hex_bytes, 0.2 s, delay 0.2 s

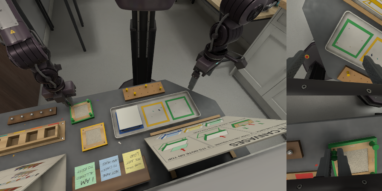R -325 571 340, 0 100 0, 96 0 27, 10. L 244 444 386, 0 100 0, -76 0 -65, 110. Base. Camera 1415, 2 83 56, 100 -2 0

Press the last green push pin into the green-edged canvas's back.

802802852800800800FF67FE7FC7FE800800800000800800800
